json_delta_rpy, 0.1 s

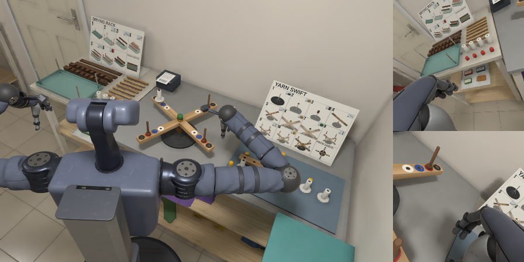R 435 -396 165, 1 2 -100, 92 -39 0, 38, tips 15 20 125, 24 73 126, 6 73 126, -10 40 66, -21 39 60. L 380 372 242, 0 0 -100, -100 0 0, 96, tips 15 12 123, 21 -106 124, 4 -106 125, -13 -107 122, -28 -104 102. Base. Camera -444 -218 1009, 72 -4 -69, 1 -100 7

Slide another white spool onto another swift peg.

{"right": {"position": {"x": -14.8, "y": -18.3, "z": -7.2}, "rotation": {"roll": 0.0, "pitch": 0.2, "yaw": -1.2}}}
